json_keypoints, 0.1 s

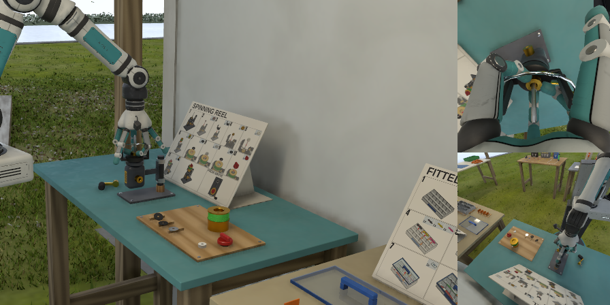R 496 -146 136, 0 0 -100, -2 100 0, 21, tips 0 -19 131, 100 -32 139, 11 15 132, -11 15 132, -101 -33 139. Camera -685 -1595 655, 72 64 -26, 67 -74 4
{"arm": {"points": [496.2, -146.0, 256.2, 496.4, -167.0, 136.3, 495.6, -125.5, 136.2], "thumb": [0.0, -18.9, 131.1], "index": [100.4, -32.3, 139.3], "middle": [11.3, 15.2, 132.1], "ring": [-10.7, 14.9, 131.7], "little": [-100.7, -32.9, 139.3]}}

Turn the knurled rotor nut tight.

{"arm": {"points": [495.4, -147.0, 256.4, 491.9, -159.6, 136.4, 499.9, -134.0, 136.4], "thumb": [0.0, -17.4, 130.1], "index": [94.5, -30.4, 143.2], "middle": [10.0, 13.8, 130.3], "ring": [-9.7, 13.2, 130.6], "little": [-98.3, -31.9, 141.2]}}
